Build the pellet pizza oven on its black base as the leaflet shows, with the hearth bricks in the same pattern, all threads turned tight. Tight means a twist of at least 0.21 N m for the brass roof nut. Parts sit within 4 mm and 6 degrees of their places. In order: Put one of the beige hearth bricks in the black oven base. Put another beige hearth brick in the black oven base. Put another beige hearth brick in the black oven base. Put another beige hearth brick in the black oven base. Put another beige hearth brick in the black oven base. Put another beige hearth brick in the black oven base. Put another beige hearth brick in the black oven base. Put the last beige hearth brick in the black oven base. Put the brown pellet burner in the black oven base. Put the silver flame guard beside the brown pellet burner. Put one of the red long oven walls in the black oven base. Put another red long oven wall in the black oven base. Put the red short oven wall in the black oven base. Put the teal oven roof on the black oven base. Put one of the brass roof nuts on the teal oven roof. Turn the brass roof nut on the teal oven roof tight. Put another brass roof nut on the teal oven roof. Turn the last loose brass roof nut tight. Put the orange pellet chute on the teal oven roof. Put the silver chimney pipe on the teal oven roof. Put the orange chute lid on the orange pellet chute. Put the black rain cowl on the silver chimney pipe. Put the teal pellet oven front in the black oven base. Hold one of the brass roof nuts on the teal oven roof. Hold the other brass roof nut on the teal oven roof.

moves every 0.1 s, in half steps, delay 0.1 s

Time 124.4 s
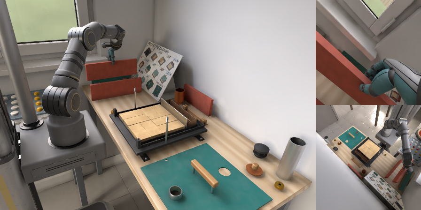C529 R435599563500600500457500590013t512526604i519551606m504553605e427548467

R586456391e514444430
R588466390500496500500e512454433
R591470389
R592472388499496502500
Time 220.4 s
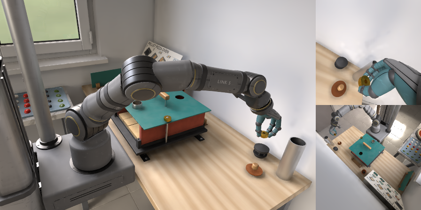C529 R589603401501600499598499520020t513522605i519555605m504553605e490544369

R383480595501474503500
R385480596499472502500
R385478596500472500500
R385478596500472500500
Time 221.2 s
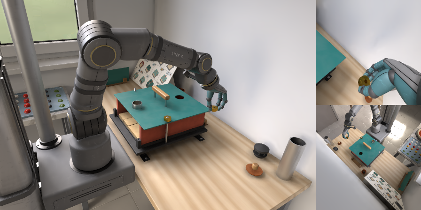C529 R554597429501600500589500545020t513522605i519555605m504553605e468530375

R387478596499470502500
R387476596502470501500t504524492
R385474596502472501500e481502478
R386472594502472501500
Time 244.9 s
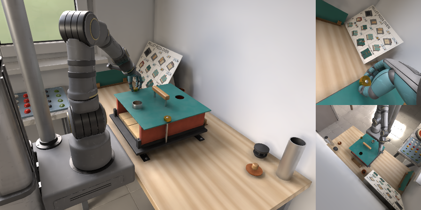C529 R475611494500600500556500583021t513522604i518556605m503556605e449527403

R503498497499550502500t501517495i499489497m501493498
R503498497500570500500
R503500499501576498500t501520494i499486496m500491497
R503500497501572498500t502523492i499484494m500490496
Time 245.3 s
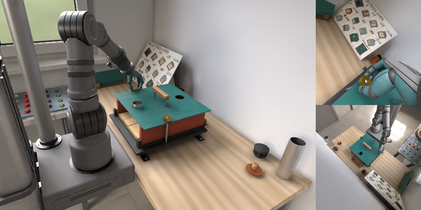C529 R475611494499600500577500564021t513522604i518556605m504556605e446527406

R503500497500568500500t502525491i499483494m500489496e460516541
R503500497500566500500
R502500496500564500500t503526490
R502500496500552500500m501490496
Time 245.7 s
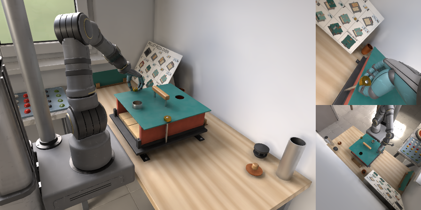C529 R475611494500600501593500536021t512522604i517555605m503555605e442529411

R502500496500534500500
hold
hold
hold
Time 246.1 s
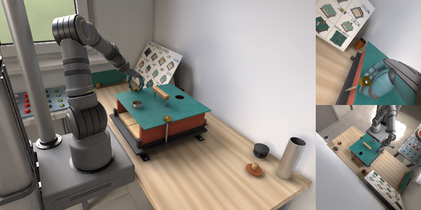C529 R475611494500600501598500518021t511522604i518555605m504556605e438531415

R502500495500504500500
R502500495500520500500
R502500496500536500500
R502500496498534499500
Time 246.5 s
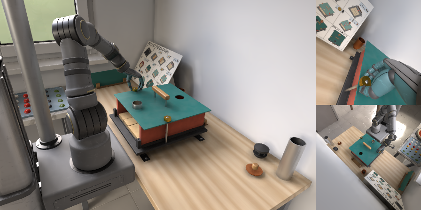C529 R475611494500600501599500513021t511522604i518555605m504556605e438532416

hold
R501500494499510502500
hold
Rt507525490
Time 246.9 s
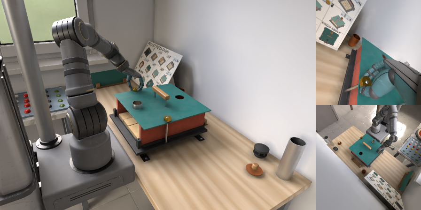C529 R475611494500600501600500501021t510523604i518555605m504556605e436534419

hold
R502500495500504500500
R502500495498514499500
R502500495498526499500
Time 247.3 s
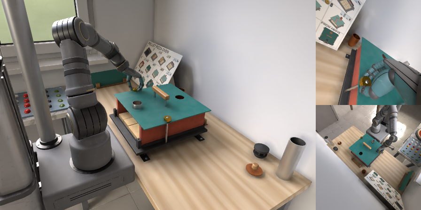C529 R475611494500600501600500499021t511523604i518555605m504556605e436534419

R501500494499526502500
Rt507525490m500488495
R501498494499508502500
hold
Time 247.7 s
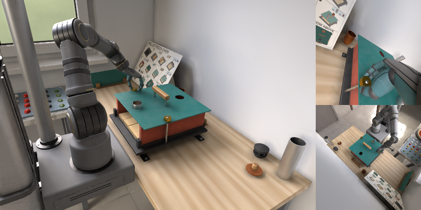C529 R475611494500600501599500489021t511523604i518555605m504556605e435535422

hold
hold
R501500494500520500500
R501500494500538500500
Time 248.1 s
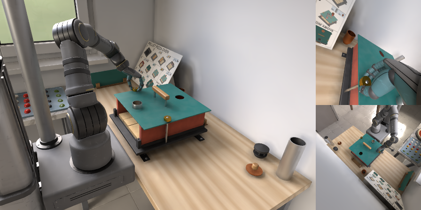C529 R475611494500600501599500489021t512523604i518555605m504556605e435535422

R501500494500538500500
hold
Rt508526490
hold
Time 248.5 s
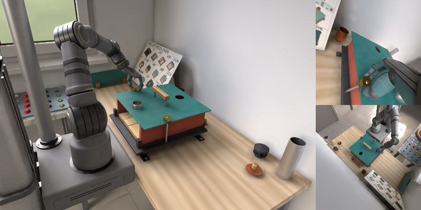C529 R475611494501600501596499472021t511523604i518555605m504557605e433538426

hold
R501500494499520502500
R501500494499534502500
R501500494499534502500
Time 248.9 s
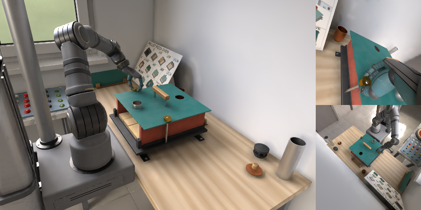C529 R475611494501600501594500466021t512522604i518555605m504557605e433539427

R499500493
hold
hold
hold
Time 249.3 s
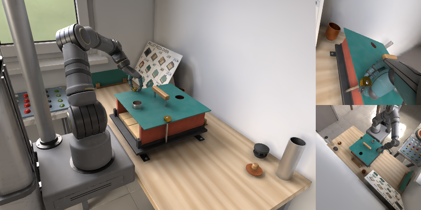C529 R476611495501600501591500458021t512522604i518554605m504557605e433541429

Rt507520493i499489496m500490496
Rt502507499i499496499m500497499
Rt500499500i500501500m500501500
Rt500499500i499501500m500501500
Rt500499500i499501500m500502500
Rt500498500i500501500m500503500
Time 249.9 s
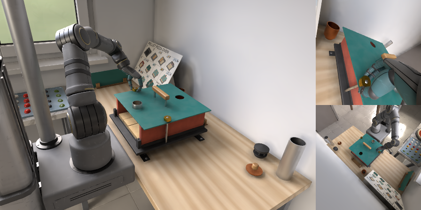C529 R475611494500600501590500457025t512520604i519557605m504558605e433541429

Rt500494500i500505500m500506500
Rt500494500i500507500
Ri499506500
Rt501498500i499503500
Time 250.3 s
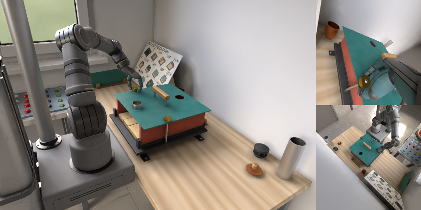C529 R475611494500600500590500457036t512515604i519563605m504564606e433541429

R503494499
R503478499
R507462503500498500500
R531456525503484499500
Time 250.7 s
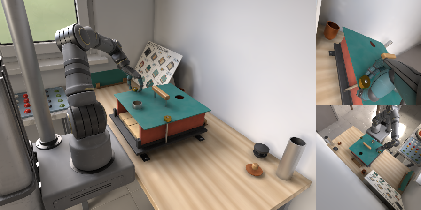C529 R475610494500600500590500457038t513514604i518565605m504564606e433540429

R559462550507466499500t500498500i500502500m499503500
R586474573510450498500t500492500i500508500m499508500
R601484589512440497500t500487501i500513500m500513500
R611492595512436497500t500485501i500514500m500514500
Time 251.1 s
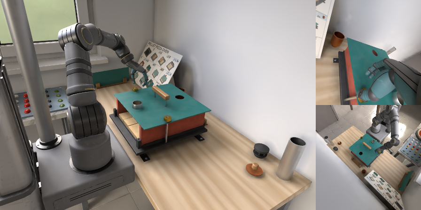C529 R482604500500600503595501469043t513512604i518567605m503567606e436540430

R615496597514434498500t500490500
R619498597516432498500
R622500594515432500500
R628500587514432502500
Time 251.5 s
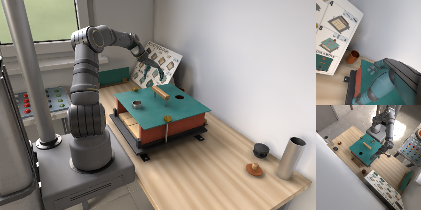C529 R499604515499600509600501504070t512498605i518581606m503581606e445543435

R633500581516432503500
R639506566515432505500
R642516550515434505500
R625548534515434507500
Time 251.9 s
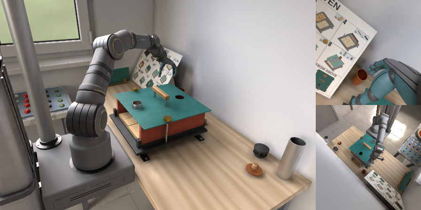C529 R520604530492599514590501544071t512498605i518581606m503581606e467553441

R598578520515438507500
R566592510514446508500
R539586502512456508500
R520560500509470504500
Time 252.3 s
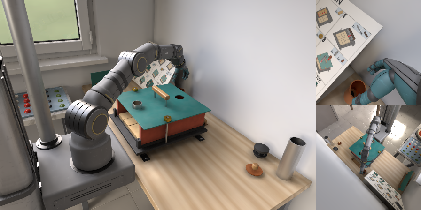C529 R534614534484597516573501568071t512498605i518581606m503581606e481564441

hold
R503512499
hold
hold
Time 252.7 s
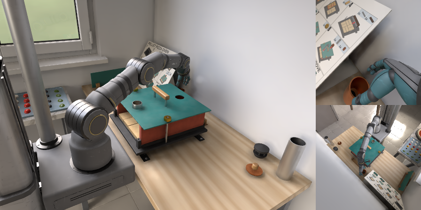C529 R536621534480597517564500577071t512498605i518581606m503581606e486569440

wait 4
R498498499
hold
hold
hold
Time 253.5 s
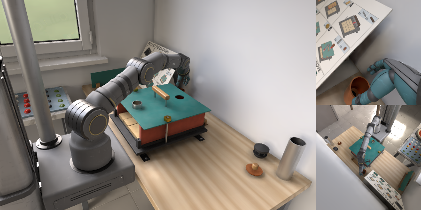C529 R536622534480596517564500577071t512498605i518581606m503581606e486569440

R499514497
R499530497
R499544497
R501548498
R502544496
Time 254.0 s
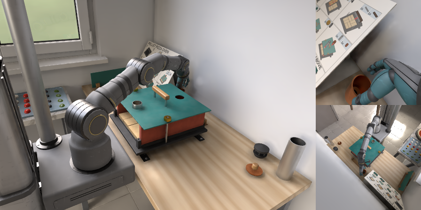C529 R536626534480596517563500577071t512498605i518581606m503581606e487570440

R501536498t500502500i500498500m500498500
R501524498t500504500i500496500m500496500
Rt500504500i500496500m500496500
R501504498t500504500i500496500m500496500
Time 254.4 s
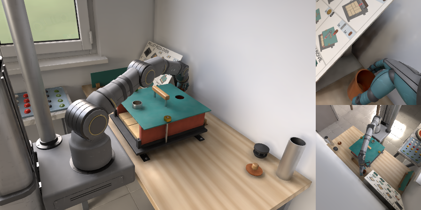C529 R536632534480596517564500577067t513499605i518579606m503579606e487571441

Rt500504500i500496500m500495500
Rt500504500i500496500m500495500
Rt500504500i500496500m500495500
Rt500504500i500496500m500495500
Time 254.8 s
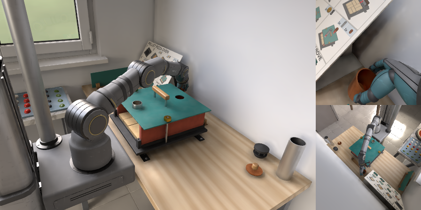C529 R536632534480596517564500577057t513504605i518574606m503574606e487572441

Rt500504500i500501500m500500499
Rt500507500i500496500m500498499
Rt501516499i500490500m500495499
Rt501523497i500484499m500491499
hold
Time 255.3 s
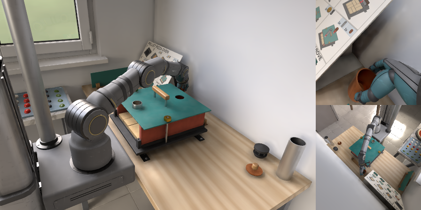C529 R536632534480596517564500577052t513508605i518572606m503572605e487572441

Rt501523496i499484498m500490498
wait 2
Rt501524496m501490499
R501496498
R501484498
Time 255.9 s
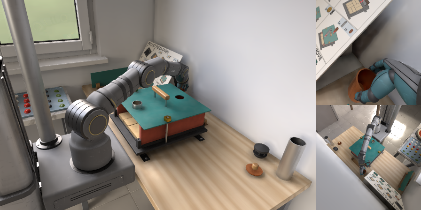C529 R536632534480596517564500577051t513508604i518571605m503571605e487572441

R501466498500504500500
R502434496500520500500
R499406493500538500500
R498382486500554500500
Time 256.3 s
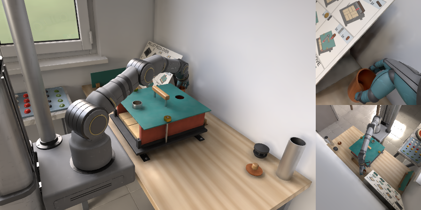C529 R536625534481597518570500572051t512508604i518571606m503571605e484567441

R497368477500562500500
R495364463500568500500
R493368447500570500500
R489384425500572500500
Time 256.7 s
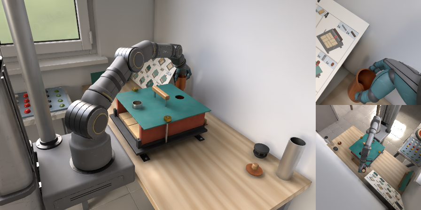C529 R535605530488597523590500544051t512508604i518571605m503571605e474555440

R488404403500572500500
R486434384500572500500
R483460370500570500500
R482480363498570499500
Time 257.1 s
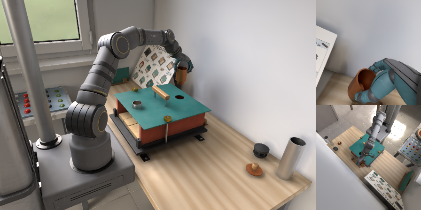C529 R533593514498596527600500507051t512508604i518571605m503571605e461543434

R484492359497570501500
R484500364497568501500e443462457
R485506371497566501500
R486512389497558501500
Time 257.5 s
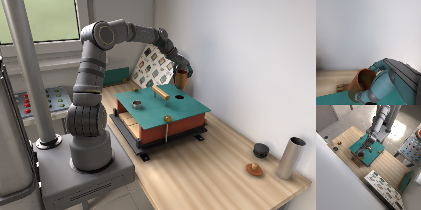C529 R531592496507596526597500474051t512508604i518571605m503571605e454537428

R488516409498546499500
R493514442498530499500
R497508468
Rt503524496
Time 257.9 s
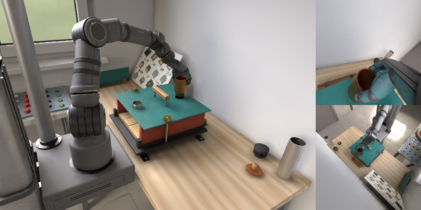C529 R530594482513596523587500451051t512508604i518571605m503571605e449534423

hold
hold
hold
R502504501497500501500
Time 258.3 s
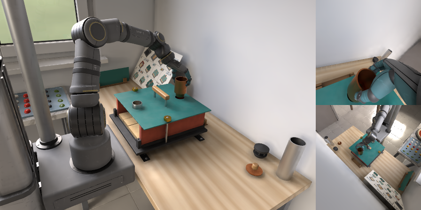C529 R530594481513596523587500451051t514508605i518571605m503571605e449534423

R502508501495500502500
R502512501
R502512501
R503512499
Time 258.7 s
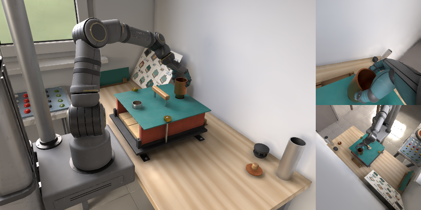C529 R530596482512597520587499451051t514508605i518571605m503571605e449535425

R503510499
Rt500524496
R501502498
R501500498
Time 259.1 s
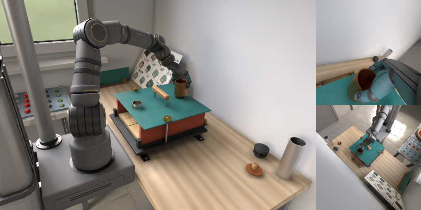C529 R530597482512597520587499451051t513508604i518571605m503571605e449536426

hold
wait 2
R501506498
R501514498
R499520497
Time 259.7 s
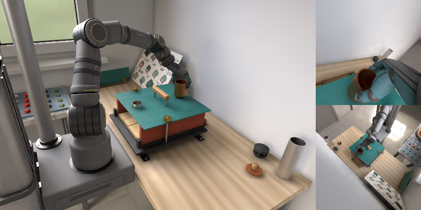C529 R530598482512597520587499450051t513508604i518571605m503571605e449536426

R499520497
R499516497
R501508498
hold
